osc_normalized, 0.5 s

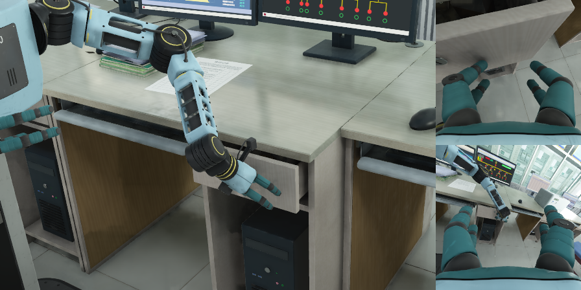R 388 -106 399, 18 98 -7, 92 -14 36, 112, tips 19 -66 131, 19 66 131, -19 66 131, -19 -66 131. L 526 375 41, 18 64 -74, 96 -27 0, 67, tips 19 42 131, 19 -41 131, -19 -42 131, -19 43 132. Camera 1237 -691 841, -54 70 -46, 81 58 -7

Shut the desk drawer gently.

[0.000, 0.002, 0.000, 0.000, 0.000, 0.000, -1.00, 0.000, 0.000, 0.000, 0.000, 0.000, 0.000, 0.000, 0.000, 0.000, 0.000, 0.000, 0.000, 0.002, 0.172, -0.004, -0.003, 0.001, 0.033, -0.29, 0.000, 0.000, 0.000, 0.000, -0.006, 0.000, 0.000, 0.000, 0.000, 0.000, 0.000, 0.000]
